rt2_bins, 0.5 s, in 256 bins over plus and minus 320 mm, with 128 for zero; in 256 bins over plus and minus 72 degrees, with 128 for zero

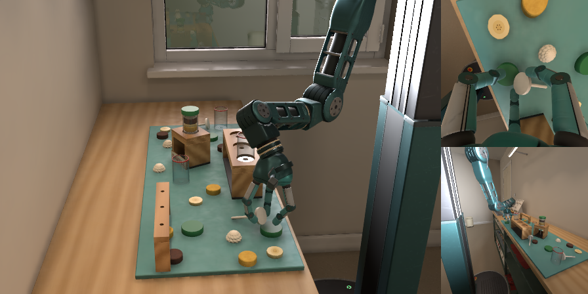R 369 297 56, 11 10 -99, 73 -68 2, 43, tips 0 -27 150, 27 16 152, -27 16 152. Base. Camera 599 1333 703, -10 -91 -40, -99 11 0

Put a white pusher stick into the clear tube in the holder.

0 145 111 160 156 151 91 207 128 128 128 128 128 128 129 128 128 128 128 128
